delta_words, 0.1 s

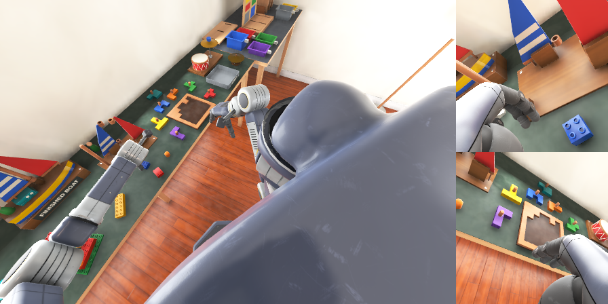R -24 522 416, 0 100 0, -73 0 68, 96, tips 15 -12 123, 21 106 124, 4 106 125, -13 107 122, -28 104 102. L -401 645 298, -3 100 1, 95 3 -31, 42, tips 15 -18 124, 24 -76 125, 6 -75 125, -10 -41 66, -22 -39 60. Base. Camera 725, 0 87 50, 100 0 0

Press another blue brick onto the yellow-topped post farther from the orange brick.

R right 0 L right 4 down 2 away 34 tipaway 0t500500500i500500500m500499500r500500500l500500500 B500500500
